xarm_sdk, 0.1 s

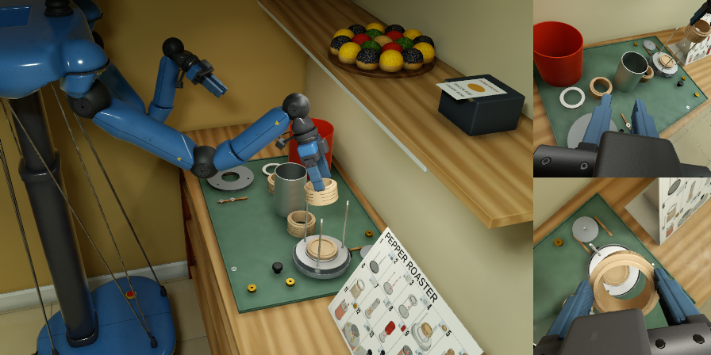R 679 -477 310, 27 -35 -90, -55 -82 15, 78. L 503 53 374, 61 -58 -55, -62 -78 13, 28. Base. Camera 157 -1654 1156, 24 80 -55, 96 -28 1
right.set_servo_cartesian([678.5, -477.2, 310.3, 170.4, -24.4, -29.9])
right.set_gripper_position(707)
left.set_servo_cartesian([503.0, 52.6, 373.7, 166.3, -55.8, -27.0])
left.set_gripper_position(255)
base.move(0.0, 0.0, 0.0)

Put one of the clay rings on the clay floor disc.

right.set_servo_cartesian([695.4, -479.5, 284.2, 169.0, -19.6, -30.3])
right.set_gripper_position(635)
left.set_servo_cartesian([501.9, 52.8, 374.2, 166.3, -55.9, -27.1])
base.move(-0.1, 0.0, 0.0)
